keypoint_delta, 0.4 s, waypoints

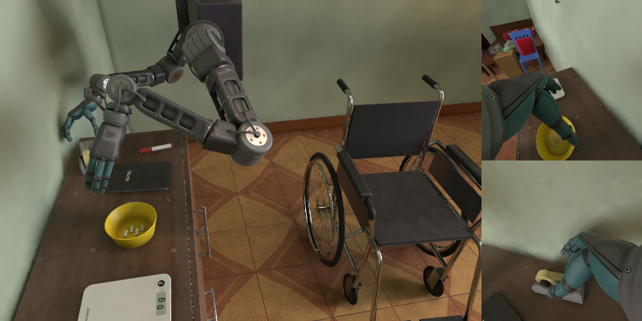R -601 701 1060, 23 70 -67, -95 0 -33, 82, tips 15 -1 124, 21 95 125, 4 96 125, -12 96 122. L -383 561 677, -41 91 0, -10 -5 99, 96, tips 15 12 123, 21 -106 124, 4 -106 125, -13 -107 122. Base. Camera 1609, -1 62 79, 100 1 0

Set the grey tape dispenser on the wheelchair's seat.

R510572465506499503498499498t500500500i500500500m500500500r500500500 L500500500
